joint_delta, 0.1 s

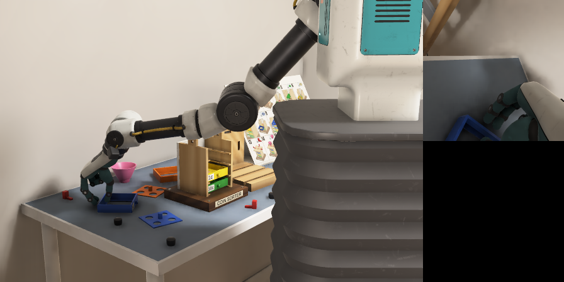R joints 33 13 47 4 -48 -7, 578 -389 24, -10 -16 -98, 99 -5 -10, 17, tips 15 31 124, 24 63 125, 6 63 125, -10 41 62, -22 40 56. Torso joints 444. Base. Camera 256 935 516, 2 -97 -24, -100 -1 -1

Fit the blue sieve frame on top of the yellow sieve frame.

R491501553499455505501t500500500i500500500m500501500r500500502l501499503 B500500500
